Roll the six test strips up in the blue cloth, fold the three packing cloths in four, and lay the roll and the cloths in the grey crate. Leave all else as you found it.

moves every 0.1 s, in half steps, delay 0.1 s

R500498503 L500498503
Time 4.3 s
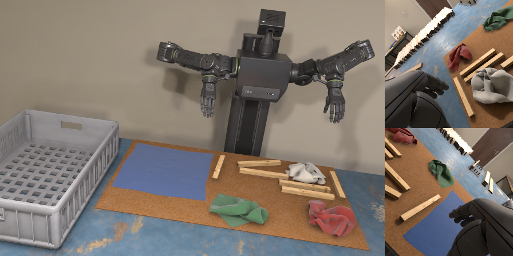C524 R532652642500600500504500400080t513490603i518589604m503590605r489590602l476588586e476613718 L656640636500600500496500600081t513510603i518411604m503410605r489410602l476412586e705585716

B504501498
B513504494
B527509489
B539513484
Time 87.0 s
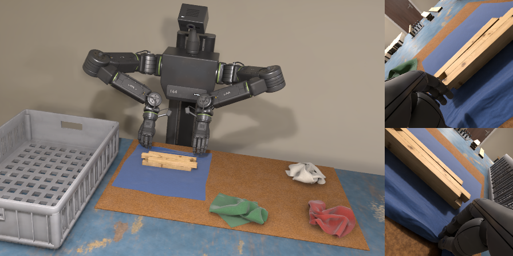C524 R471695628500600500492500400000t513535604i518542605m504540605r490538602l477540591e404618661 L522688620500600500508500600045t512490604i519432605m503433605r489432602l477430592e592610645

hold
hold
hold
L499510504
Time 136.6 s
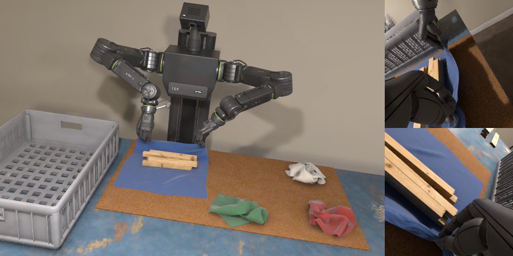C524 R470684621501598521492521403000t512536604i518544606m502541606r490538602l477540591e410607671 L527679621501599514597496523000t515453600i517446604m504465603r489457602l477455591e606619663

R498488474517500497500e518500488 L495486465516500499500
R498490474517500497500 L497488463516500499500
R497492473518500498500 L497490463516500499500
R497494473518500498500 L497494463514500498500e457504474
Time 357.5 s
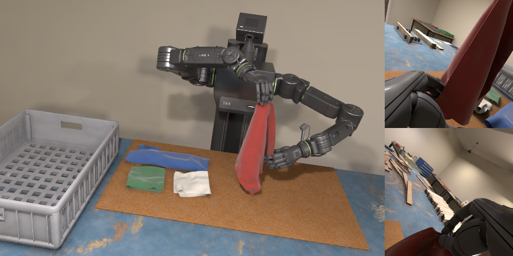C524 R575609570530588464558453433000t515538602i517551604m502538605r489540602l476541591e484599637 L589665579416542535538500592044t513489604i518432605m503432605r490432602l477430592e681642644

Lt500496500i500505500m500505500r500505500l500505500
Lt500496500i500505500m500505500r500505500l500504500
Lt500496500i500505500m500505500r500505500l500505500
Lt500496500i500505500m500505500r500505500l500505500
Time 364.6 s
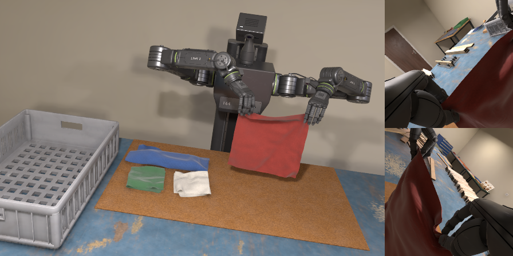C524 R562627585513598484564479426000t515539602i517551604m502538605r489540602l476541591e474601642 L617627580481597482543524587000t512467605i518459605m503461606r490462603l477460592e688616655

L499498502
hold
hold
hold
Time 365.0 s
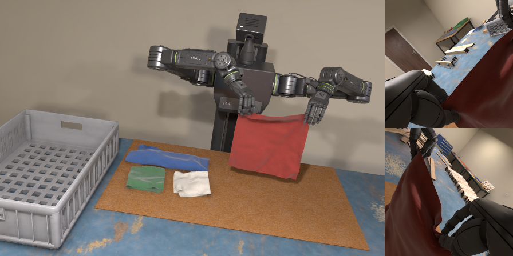C524 R562627585513598484564479426000t515539602i517551604m502538605r489540602l476541591e474601642 L617627580481597483543524587000t512467605i518459605m503461606r490462603l477460592e688616655

hold
hold
hold
hold
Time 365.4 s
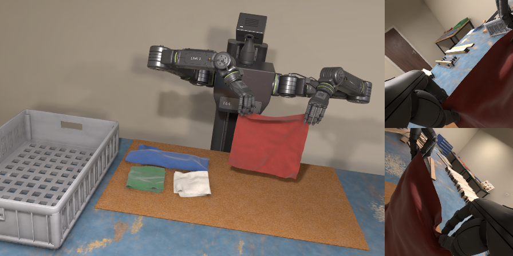C524 R562626585513598484564479426000t515539602i517551604m502538605r489540602l476541591e474601642 L617627580481597483543524587000t512467605i518459605m503461606r490462603l477460592e688616655

hold
hold
R499502512502500501500 L500502510501500498500
R499508522503500502500 L499506519502500497500
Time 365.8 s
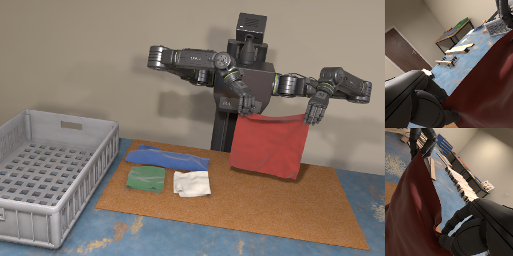C524 R562627585513598484564479426000t515539602i517551604m502538605r489540602l476541591e474601642 L617627580481597483543524587000t512467605i518459605m503461606r490462603l477460592e688616655

R501514537505500503500 L501512530506500495500
R500520544505500506500 L501518537509500491500
R501528540505500506500 L501528530510500490500
R500538524505500506500 L500538514510500490500
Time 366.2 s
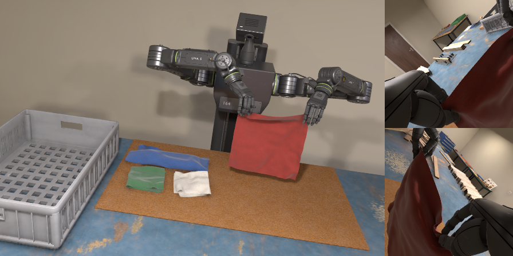C524 R562629590511599487564483425000t515539602i517551604m502538605r489540602l476541591e473600643 L618629585485598486544520588000t512467605i518459605m503461606r490462603l477460592e689617657

R498542496505500503500 L496542488507500493500
R495540469 L495540465
R495536452 L495536452
R494534447e513520482 L495534448
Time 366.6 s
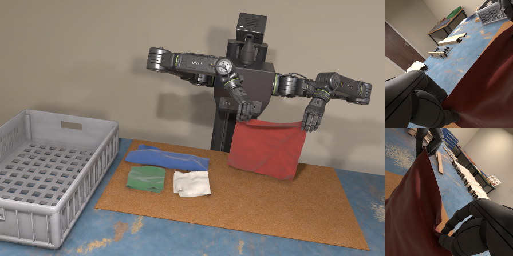C524 R562636589509599489564486425000t515539602i517551604m502538605r489540602l476541591e474603642 L618636583488599490545514588000t512467605i518459605m503461606r490462603l477460592e688618655

R495534448500500500500e515518482 L494534449
R494534449 L494534449
R494536449 L494536449
R494538449 L494536449
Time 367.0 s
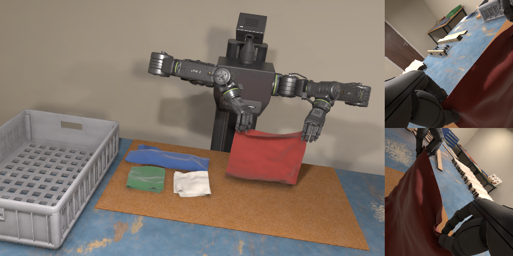C524 R561642580509599490565487425000t515539602i517551604m502538605r489540602l476541591e476606639 L617642573488599490545514588000t512467605i518459605m503461606r490462603l477460592e686619650

R494538449 L494536449e479502471
R496538450 L496536450
R493538451 L496536450
R493538451 L495538452
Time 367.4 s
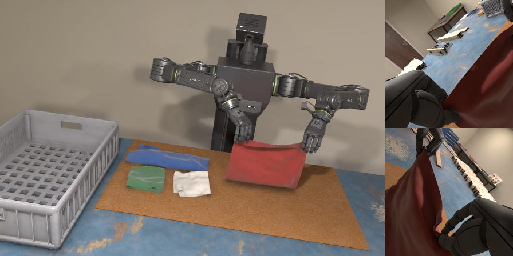C524 R560649571509599490565487425000t515539602i517551604m502538605r489540602l476541591e479611635 L616649564488599490545514588000t512467605i518459605m503461606r490462603l477460592e682620645

R493538451 L495538452
R495538452 L495538452
R496538453e528524481 L495538452
R495540452 L495540452
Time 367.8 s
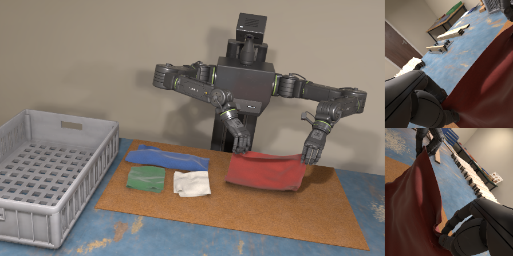C524 R560656562509599490565487425000t515539602i517551604m502538605r489540602l476541591e482616632 L615656555488599490545514588000t512467605i518459605m503461606r490462603l477460592e678622640

R495542452 L494542454
R494542454 L496542453
R495542455 L495542455
R494540457 L495542455
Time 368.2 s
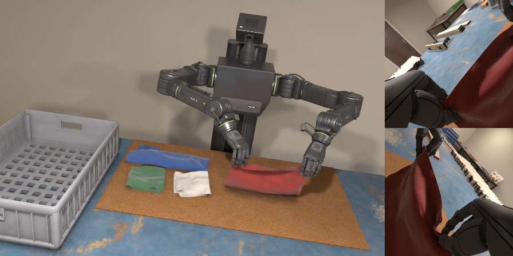C524 R559663553509599490565487425000t515539602i517551604m502538605r489540602l476541591e487621629 L615663547488599490545514588000t512467605i518459605m503461606r490462603l477460592e673625634

R496540458 L496538458
R495536462 L495536462
R496530468 L496530468
R497524473 L496526475
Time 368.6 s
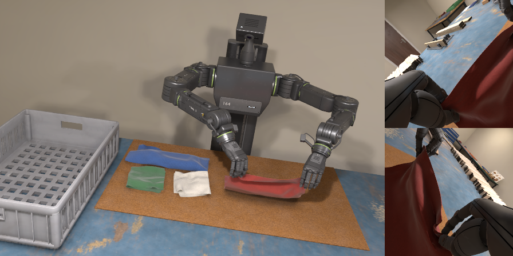C524 R558670546509599490565487425000t515539602i517551604m502538605r489540602l476541591e492626627 L614670539488599490545514588000t512467605i518459605m503461606r490462603l477460592e668629630

R497518480 L497518480
R499514487 L498512486
R497508493
L498500499
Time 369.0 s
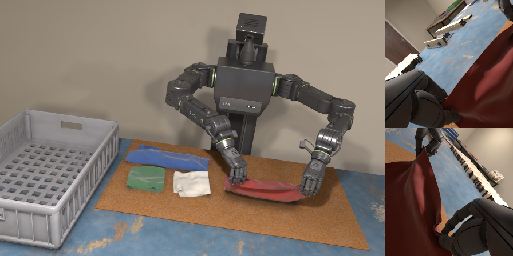C524 R558674542509599490565486425000t515539602i517551604m502538605r489540602l476541591e496630625 L614674535488599490545514588000t512467605i518459605m503461606r490462603l477460592e664631627

hold
hold
R499498512 L499500512498498499500e505494503
R501500520 L501502523e515494510
R501502533 L502502538496496499500e531492522
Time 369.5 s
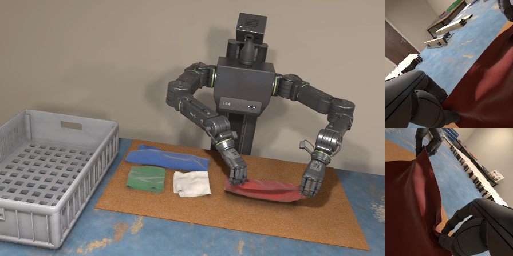C524 R558674542509599489564486425000t515539602i517551604m502538605r489540602l476541591e497630625 L614674535488599490544514589000t512467605i518459605m503461606r490462603l477460592e664631627

R501504540498500499500 L501502550494496501500e539496528
R500506544 L502506556492496501500e543498533
R501506547498500499500e467490511 L501506557492496501500
R501510547e469490512 L501510557492496501500
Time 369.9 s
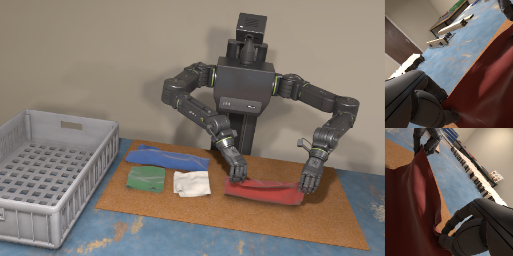C524 R558675547509599489564485425000t515539602i517551604m502538605r489540602l476541591e491629627 L614675542489598486542517589000t512467605i518459605m503461606r490462603l477460592e670630632

R500512549500500497500e469490512 L501512557492494501500
R500514549 L501516557492494501500
R501516550 L500518556493492500500
R501518550498500499500 L501520554493492500500
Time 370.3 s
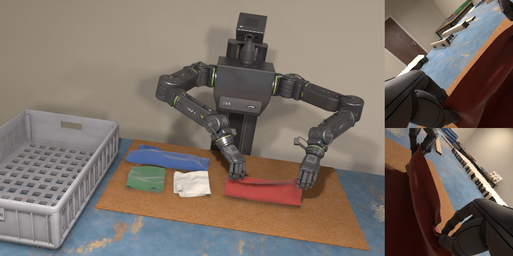C524 R559677555510599488564484425000t515539602i517551604m502538605r489540602l476541591e486627629 L615677551488597480539523589000t512467605i518459605m503461606r490462603l477460592e677630638

R501522550 L501520554493492500500
R501522547 L502522553492492501500
R503524548 L500522552492492501500
R501524547 L500524552492490501500
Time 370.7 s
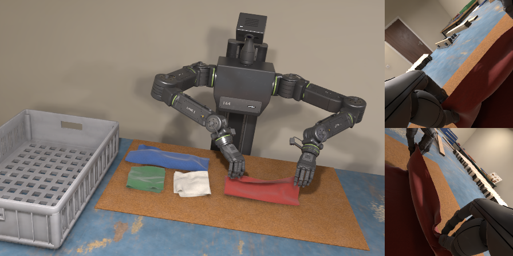C524 R559681563510599487564483425000t515539602i517551604m502538605r489540602l476541591e481627631 L615681560489596475534527590000t512467605i518459605m503461606r490462603l477460592e682633644

R501526547 L500526552492490501500
R500526544 L501526550492490501500
R502526543 L501526547490490503500
R501524537 L502526543493492503500
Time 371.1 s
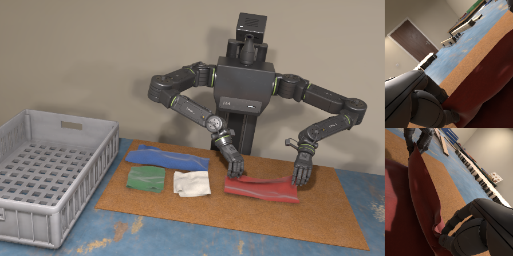C524 R560685571510599487564483425000t515539602i517551604m502538605r489540602l476541591e478630633 L616685569490595469529532590000t512467605i518459605m503462606r490462603l477460592e686637649

R501520533 L501522537493492503500
R500516524 L500516527494494501500
R499510519e495506504 L499510522
R499506512e500500500 L498506513497498500500
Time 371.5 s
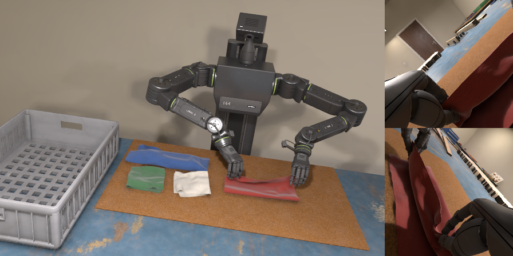C524 R560689576510599487564483425000t515539602i517551604m502538605r489540602l476541591e476633635 L616689575490593465524537590000t512467605i518459605m503462606r490462603l477460592e687640653

R500502507e500500500
Re500500500
hold
hold
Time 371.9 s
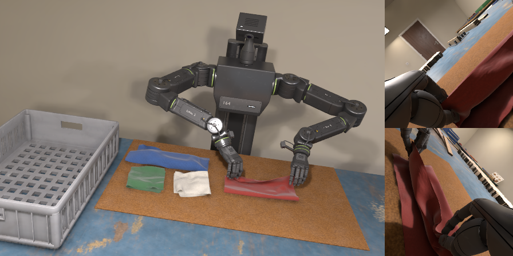C524 R560690577510599487564483425000t515539602i517551604m502538605r489540602l476541591e475633635 L616690576490593464523538590000t512467605i518459605m503462606r490462603l477460592e688641654

hold
R497500508497504498500 L500500507497498500500
R498502513493510495500 L501502513492496501500
R497504518490516493500 L502504518489494502500
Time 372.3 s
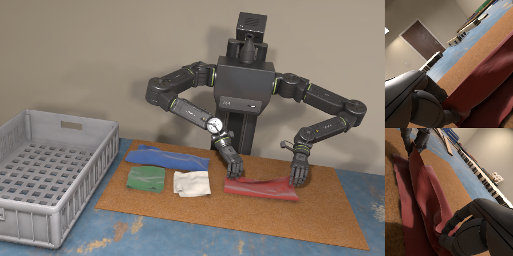C524 R560690578511599487564483425000t515539602i517551604m502538605r489540602l476541591e475634635 L616690576490593463523538590000t512467605i518459605m503462606r490462603l477460592e688641654

R499504522489518492500 L501504520489494502500
R497502522489520492500 L501504520489494502500
R497502522489520492500 L501504520486494502500
R498502520489520492500 L501504520486494502500
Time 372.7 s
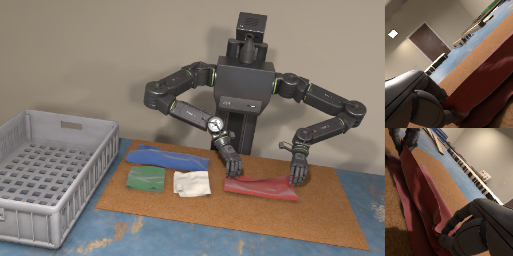C524 R560691580513597480555476420000t515539602i517551604m502538605r489540602l476541591e473640637 L616691579490590457519544588000t512467605i518459605m503462606r490462603l477460592e689643656

R498504520487520494500e497530508 L501504520486494502500
R499502519489518495500e498526506 L500504517489494502500
R498504516491514496500 L500502514490494503500
R497500510495508497500
